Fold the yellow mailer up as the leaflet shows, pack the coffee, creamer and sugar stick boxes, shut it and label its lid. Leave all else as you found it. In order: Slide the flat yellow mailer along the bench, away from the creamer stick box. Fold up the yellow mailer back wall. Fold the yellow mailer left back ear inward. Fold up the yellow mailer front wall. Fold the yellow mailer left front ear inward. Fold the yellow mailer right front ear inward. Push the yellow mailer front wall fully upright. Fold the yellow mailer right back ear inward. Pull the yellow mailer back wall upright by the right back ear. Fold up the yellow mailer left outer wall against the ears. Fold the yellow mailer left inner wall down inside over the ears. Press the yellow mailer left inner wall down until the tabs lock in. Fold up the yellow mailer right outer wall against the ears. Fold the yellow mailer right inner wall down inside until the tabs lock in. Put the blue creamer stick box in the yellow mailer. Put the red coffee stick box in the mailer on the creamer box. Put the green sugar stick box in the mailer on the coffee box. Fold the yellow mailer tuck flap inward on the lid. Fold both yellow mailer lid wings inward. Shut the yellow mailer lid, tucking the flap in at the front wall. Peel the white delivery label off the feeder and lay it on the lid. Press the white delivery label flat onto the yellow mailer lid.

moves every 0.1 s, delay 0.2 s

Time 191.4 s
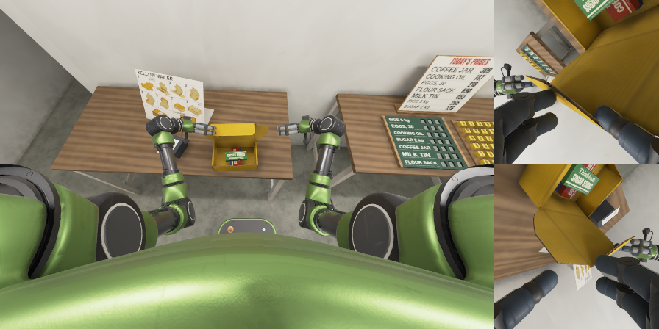C566 R541667374414548518456450425034t500474646i512525646m488525647e559652269 L455667374586548517457550575034t500526646i512473647m488476646e438652270 E500566

R509505505525480469500 L491504506526520530500t500499499
R508505504523482471500 L491504505525519529500
R506503503517487480500 L494503503518514520500t500498499i500505500
R503501501 L497501501510507511500t500497499
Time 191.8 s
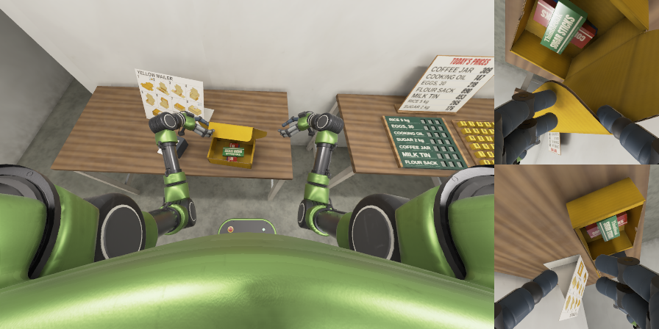C566 R544669376432572517466491406034t500474646i512525646m488525647e558652269 L451669376568572517466510594036t500528646i512473647m488476646e439652269 E500566

R501500500503498496500 Lt500495499i500504499m500502500
Lt500490497i500506498m500505499
Lt500487496i500509497m500508498
Lt500490497i500508498m500505499
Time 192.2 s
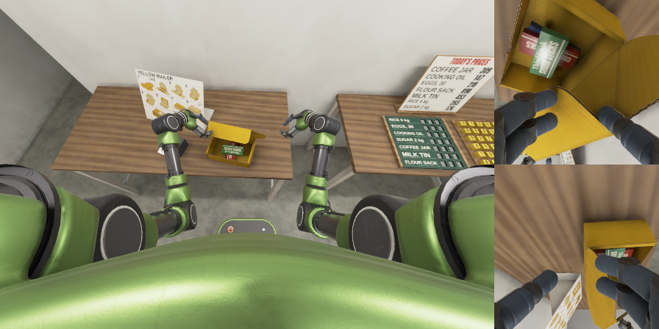C566 R546671377444580521477510403034t500474646i512525646m488525647e558653267 L450670377556580521478490597036t500528646i512474647m488476646e440652268 E500566

Lt500494499i500507499
R500499498 Lt500497500i500505500m500499501
L500499498t500499500i500504500m500497501
R500499498 Lt500499500i500503500m500497501
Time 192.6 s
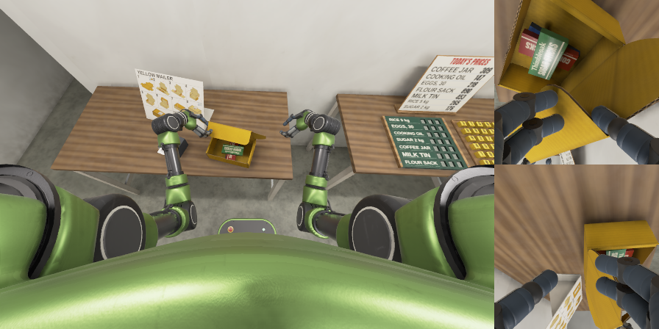C566 R546671377444580521477510403034t500474646i512525646m488525647e558653267 L450670377556580521478490597027t500523645i512475646m488482645e440652267 E500566

Lt500500499i500502500m500497501
Lt500500499i500501500m500497501
Lt500500499
hold
Lt500499500
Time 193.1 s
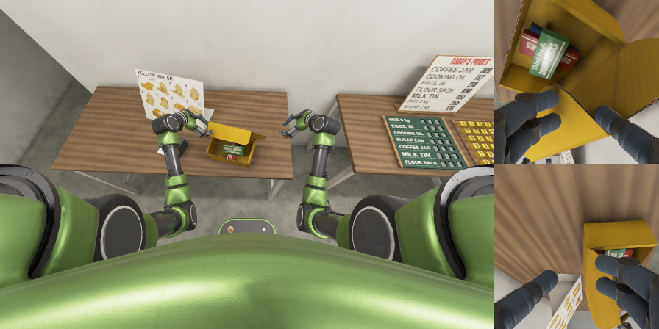C566 R546670377444580521477510403034t500474646i512525646m488525647e558653267 L450670377556580521478490597030t500525645i512476647m488478646e440652267 E500566

Lm500499500
Lt500499500
R501499499 L501499498 B500501499
R502499499500499500500 L502499497 B500504498
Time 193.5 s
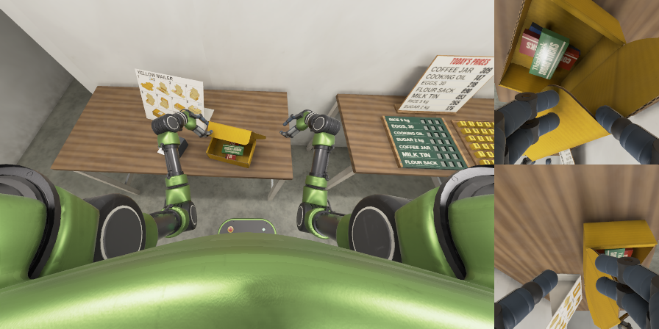C566 R546670377444580521477510403034t500474646i512525646m488525647e558653267 L450670377556580521478490597033t500526645i512476646m488477647e440652267 E500566

R503499499 L503499496501499500500 B501507496
R503499500500498500500 L503499495 B501510494
R504499501 L504500495500498500500 B501512492
R505499501500498500500 L505500494t500500501i500499500m500498500 B501513492
